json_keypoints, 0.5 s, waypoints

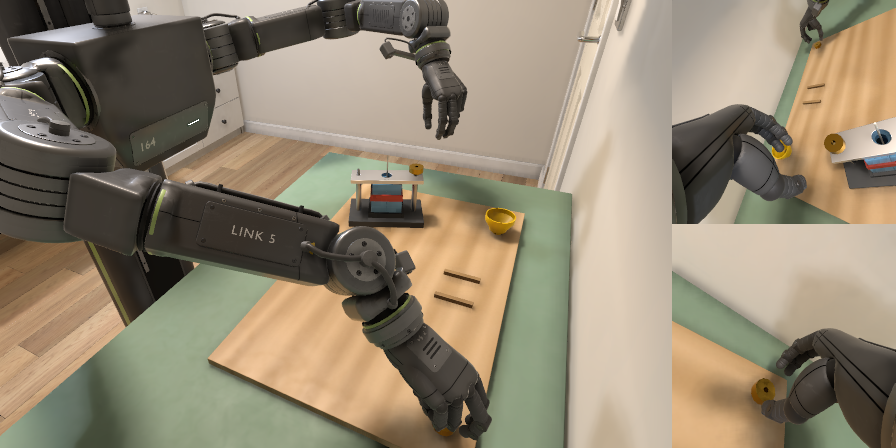R 720 -243 830, 12 -3 -99, 96 -25 13, 38, tips 12 14 105, 20 65 105, 5 65 106, -8 34 56, -18 33 50. L 573 222 970, -1 0 -100, -72 70 0, 36, tips 13 -15 104, 20 -63 105, 6 -64 105, -9 -34 56, -18 -33 50. Base. Camera 736 -518 1261, -38 73 -57, 90 44 -4
{"right": {"points": [705.2, -239.9, 949.3, 692.1, -236.2, 826.6, 747.9, -250.6, 834.0], "thumb": [12.1, 14.0, 104.7], "index": [19.7, 64.6, 105.1], "middle": [5.2, 64.7, 105.6], "ring": [-8.4, 33.6, 55.8], "little": [-17.6, 32.9, 50.0]}, "left": {"points": [573.4, 221.7, 1089.5, 552.6, 241.1, 969.6, 592.9, 202.0, 969.4], "thumb": [12.9, -14.9, 104.2], "index": [20.0, -63.3, 105.3], "middle": [5.7, -63.9, 105.3], "ring": [-8.6, -33.5, 55.7], "little": [-18.2, -32.7, 50.2]}, "base": [0.0, 0.0, 0.000]}

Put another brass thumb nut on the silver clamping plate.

{"right": {"points": [705.2, -239.0, 928.7, 691.8, -235.5, 806.0, 748.0, -249.9, 813.3], "thumb": [12.2, 13.6, 104.7], "index": [19.6, 65.0, 105.7], "middle": [5.2, 64.9, 105.7], "ring": [-8.6, 33.9, 55.5], "little": [-18.1, 33.0, 49.9]}, "left": {"points": [572.6, 222.7, 1089.1, 551.9, 241.1, 968.9, 592.6, 201.7, 969.2], "thumb": [13.0, -14.1, 104.2], "index": [20.0, -63.8, 105.5], "middle": [5.8, -64.1, 105.2], "ring": [-8.7, -33.4, 55.7], "little": [-18.0, -32.9, 49.7]}, "base": [-0.2, 0.2, 0.000]}
